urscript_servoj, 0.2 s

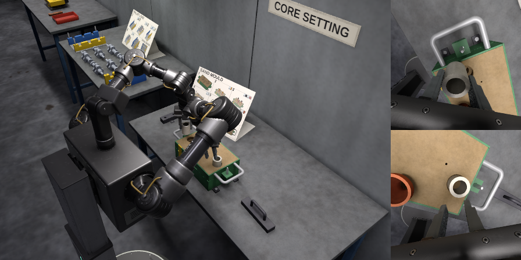R joints 122 1 -118 105 -67 20 -22, 493 -82 183, 11 -17 -98, 51 -84 21, 31. L joints 116 19 -114 97 -72 22 36, 539 162 182, -1 1 -100, 75 -66 -1, 43. Torso joints 737. Base. Camera -273 -902 1269, 49 59 -64, 77 -64 -1
servoj([2.1376, 0.0253, -2.0670, 1.8384, -1.1735, 0.3492, -0.3923]) # right
rq_move(183) # right
servoj([2.0196, 0.3282, -1.9982, 1.6974, -1.2524, 0.3906, 0.6219]) # left
rq_move(155) # left
set_torso([0.737])
set_base([0.000, 0.000, 0.0000])

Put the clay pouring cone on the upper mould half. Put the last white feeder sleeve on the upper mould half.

servoj([2.1556, 0.1009, -2.1333, 1.9874, -1.1747, 0.2115, -0.5027]) # right
servoj([1.9671, 0.2587, -1.9862, 1.6348, -1.2357, 0.3583, 0.7370]) # left
rq_move(186) # left
set_base([0.000, 0.000, -0.0001])
